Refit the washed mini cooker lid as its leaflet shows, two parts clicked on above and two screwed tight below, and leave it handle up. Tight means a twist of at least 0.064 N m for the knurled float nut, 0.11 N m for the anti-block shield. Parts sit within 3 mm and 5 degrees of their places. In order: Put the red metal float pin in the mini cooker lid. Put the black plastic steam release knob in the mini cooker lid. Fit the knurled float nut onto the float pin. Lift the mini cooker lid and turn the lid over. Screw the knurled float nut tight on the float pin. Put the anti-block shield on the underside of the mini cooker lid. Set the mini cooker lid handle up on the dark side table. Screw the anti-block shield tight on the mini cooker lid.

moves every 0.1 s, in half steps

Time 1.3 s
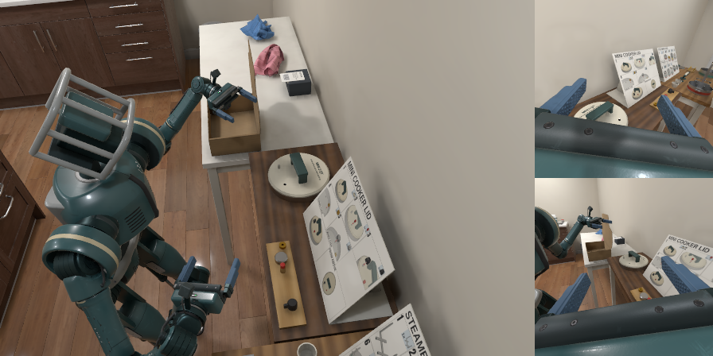C546 R461717389525506597594476477110e403774343 L473725546576508435435513426110e382773561

hold
R500496500 L500496500
R500484500e500484500 L500484500e500484500
R500468500e498466500 L500468500e500468498
R500456500e500456500 L500456500e500456500
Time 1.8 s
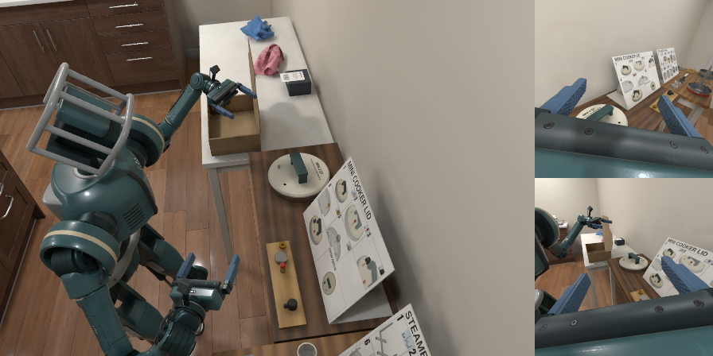C546 R461712389525506597594476477110e404770343 L473720546576508435435513426110e382769562

R500448500e506452496 L500448500e502452506
R500452500e504456498 L500452500e502456504
R500458500e500458500 L500458500e500460500
R500460500e498460500 L500460500e500460498
R500458500e500458500 L500458500e500458500
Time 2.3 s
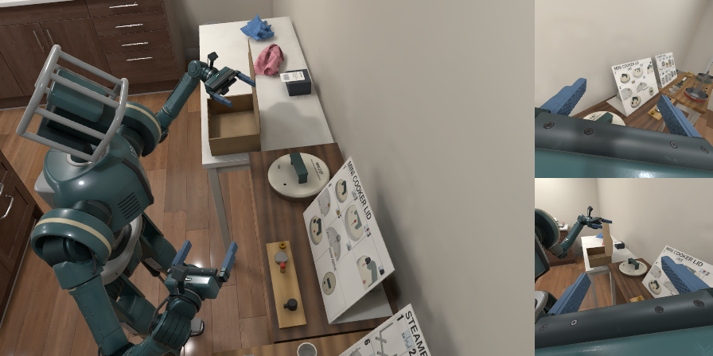C546 R461699389525506597594476477110e404758343 L473707546576508435435513426110e382757562

R500460500e500460500 L500460500e500458500
R500464500e498462502 L500462500e498462498
R500474500e492468506 L500474500e496468492
R500488500
hold
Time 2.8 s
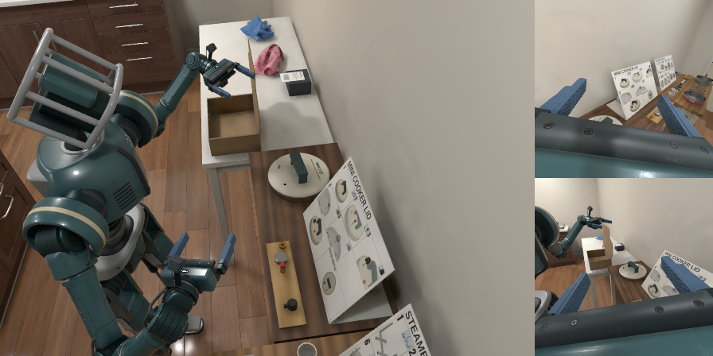C546 R461693389525506596594476477110e403749343 L473700546576508435435513426110e382748561

L500500500
hold
hold
B500500501
B503504508
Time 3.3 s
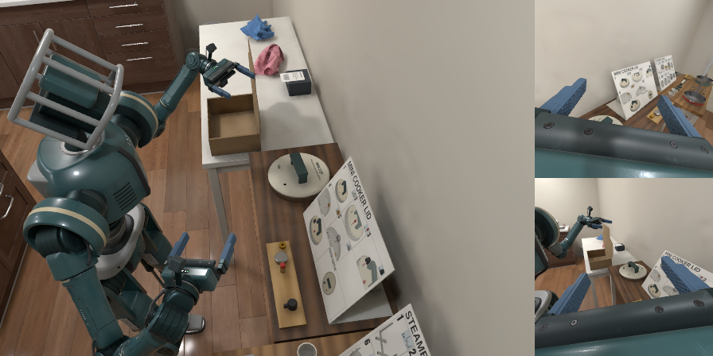C546 R462693390525506597594476477110e403749343 L473700547576508435435513425110e382749561

B507510520
B512518535
B515525548
B518530558
B520532564
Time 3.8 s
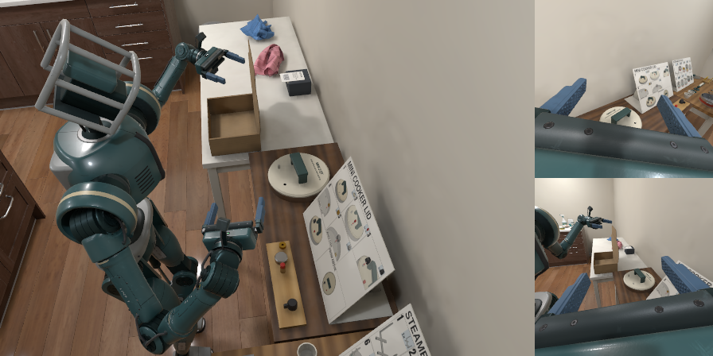C546 R479693418509506599597476493110e426749359 L464700574586508449448513415110e373749572

B521534566
B521533565
B519531561
B517527553
B513522543
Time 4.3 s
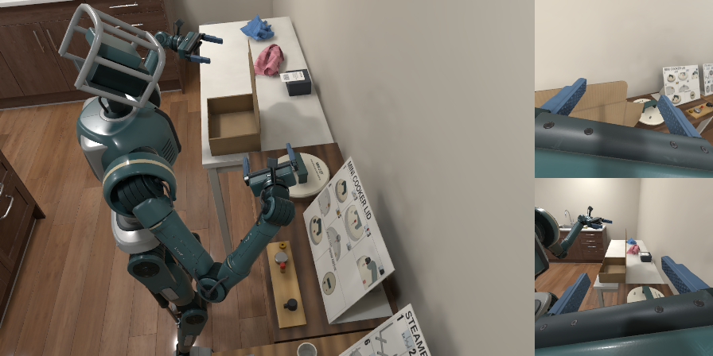C546 R495693460486506599596476515110e457749392 L444700609595508469469513406110e356749586

B509515530
B505507515
hold
hold
hold
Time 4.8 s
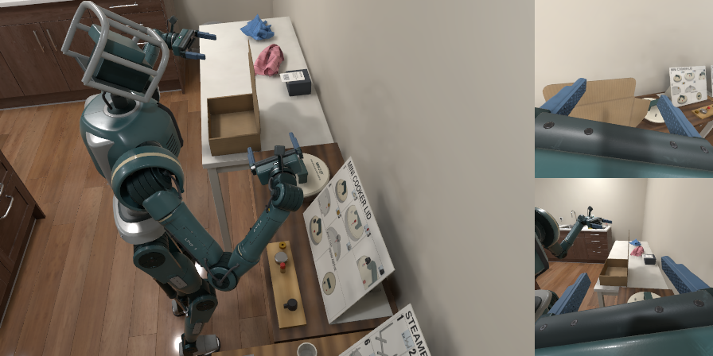C546 R497693467482506598595476519110e463749401 L440700614596508473472513405110e351749589

hold
hold
hold
hold
Re494490478
Re486474446
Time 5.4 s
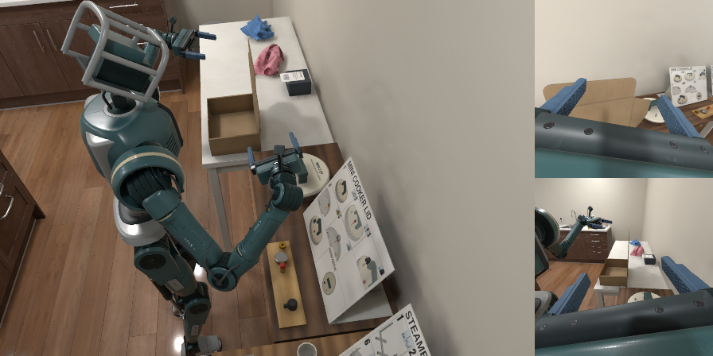C546 R496693467482506598595476519110e463749399 L440700614596508473472513405110e351748589

Re480462428
Re478454426
Re480448430
R500502498e480444436
Re482442442
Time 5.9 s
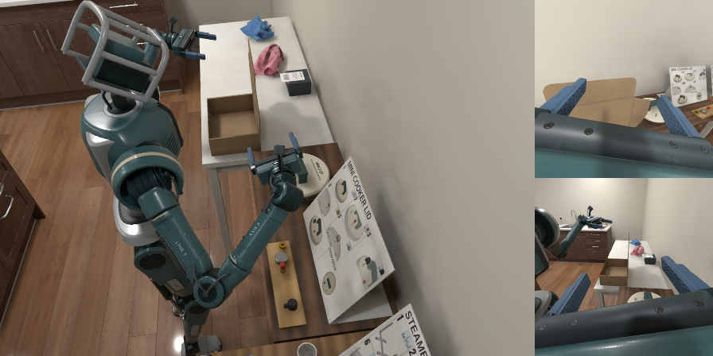C546 R496693467482507598595476519110e458736380 L440700614596508473472513405110e351749589

Re484438448
Re484434454
Re486432460
Re488432466
Re490446476
